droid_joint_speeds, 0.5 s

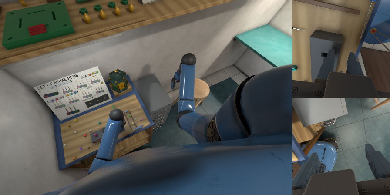R joints 26 18 97 0 -115 -26, 485 -415 226, 0 0 -100, 0 -100 0, 94. L joints -30 -1 93 -6 -97 -54, 382 67 74, -1 13 -99, -99 -11 0, 28. Torso joints 768. Base. Camera 93 -24 927, 47 -18 -87, -35 -94 0

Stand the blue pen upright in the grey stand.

[0.00, 0.00, 0.00, 0.00, 0.00, 0.00, 0.00, 0.11, -0.27, 0.01, 1.11, 0.93, -0.28, 0.70, 0.000, 0.000, 0.000, 0.000]
